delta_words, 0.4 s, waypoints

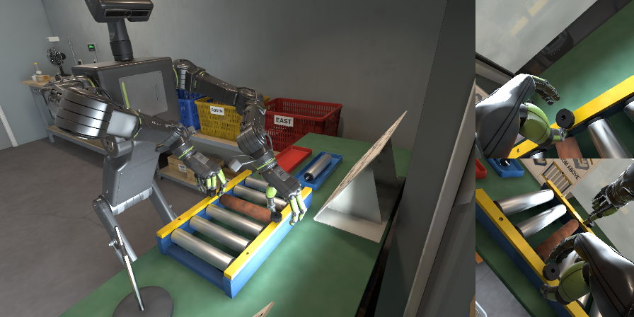R -116 465 755, 0 100 1, 95 1 -30, 47, tips 15 16 124, 23 77 126, 7 77 126, -10 40 66, -21 39 60. L 95 467 606, 1 100 -1, -79 1 61, 48, tips 11 -15 124, 24 -77 125, 6 -77 126, -10 -40 66, -22 -39 59. Base. Camera 562, -3 43 90, 100 6 0

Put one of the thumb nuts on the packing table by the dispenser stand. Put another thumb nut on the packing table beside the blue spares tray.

R down 1 near 1 tipaway 0 close 1t500500500i500501500r500499499l500500500 L left 18 up 2 away 4 tipaway 0 close 1t503500500i500500500m500500500r500500498l500500500 B500500500
